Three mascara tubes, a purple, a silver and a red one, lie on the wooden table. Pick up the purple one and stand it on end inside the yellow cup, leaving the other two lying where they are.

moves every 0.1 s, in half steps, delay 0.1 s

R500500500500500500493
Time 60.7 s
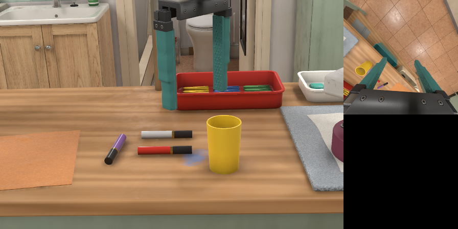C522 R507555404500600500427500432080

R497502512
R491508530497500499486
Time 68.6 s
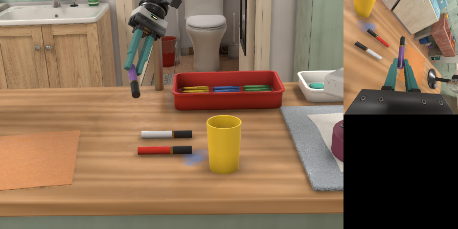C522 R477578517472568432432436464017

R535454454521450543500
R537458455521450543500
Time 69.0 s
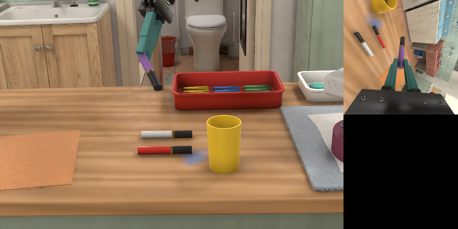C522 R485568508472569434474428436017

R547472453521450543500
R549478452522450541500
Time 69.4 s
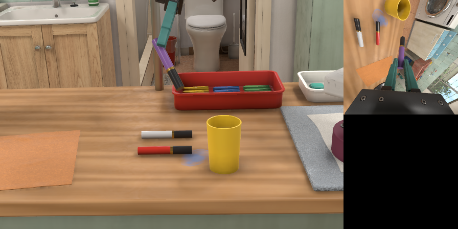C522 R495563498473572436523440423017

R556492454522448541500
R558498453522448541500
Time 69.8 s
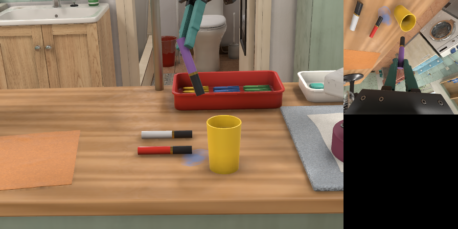C522 R508562487473574438566467432017

R560514458520450535500
R554520463519456529500
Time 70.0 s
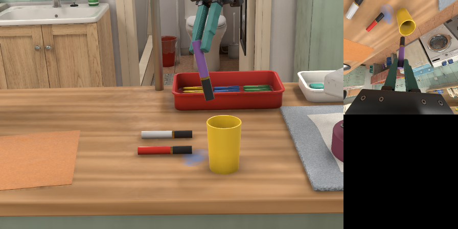C522 R515563483474575439581483444017

R539522474513468520500
R526522484508478514500
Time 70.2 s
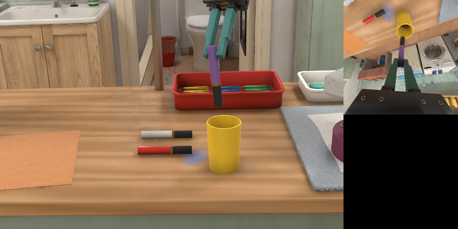C522 R520565479475576440590495456017

R513514494
R504504498
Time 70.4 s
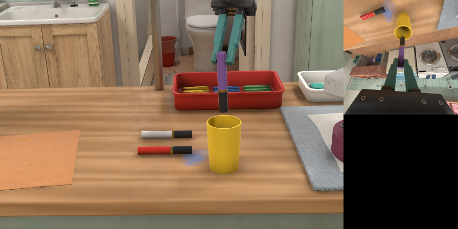C522 R522567478475576440592500462017

hold
hold
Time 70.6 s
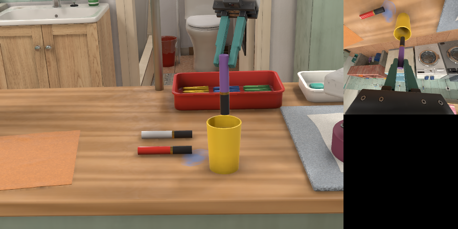C522 R523567478476576440593500462017

R500520500
R500542500
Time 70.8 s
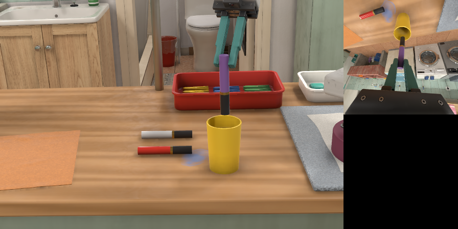C522 R523569478476576440593500462017

R500558500
R500568500503500501500
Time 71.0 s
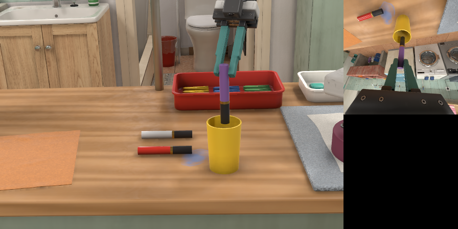C522 R523575478476576440593499462017

R500572500
R501568502
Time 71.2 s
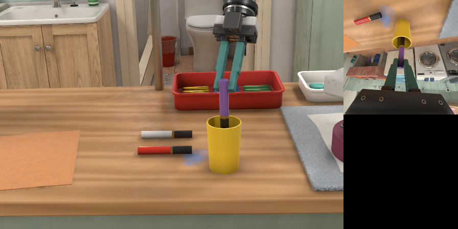C522 R522583477476576440593500463017

R503556501
R500544500
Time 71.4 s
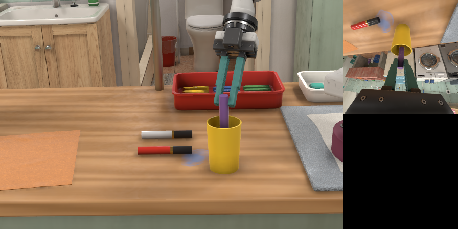C522 R523590477476576440593500463017

R500530500
R500522500
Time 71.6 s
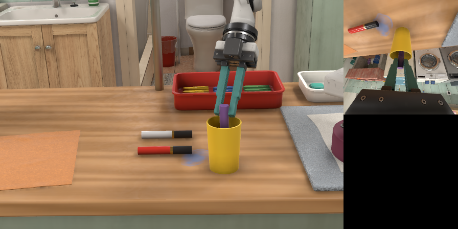C522 R523594477476576440593500462017

R500516500
R500512500
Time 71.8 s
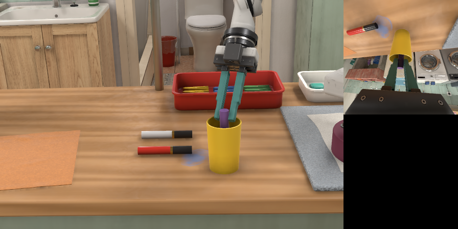C522 R523595477476577440593500462017

R501506502
hold
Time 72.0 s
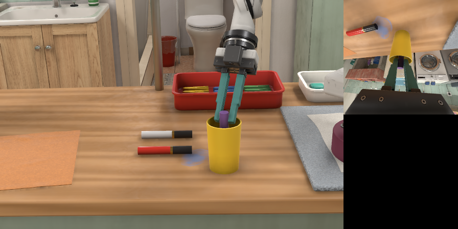C522 R523596477475576440593500462017

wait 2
R500504500502500499510
hold
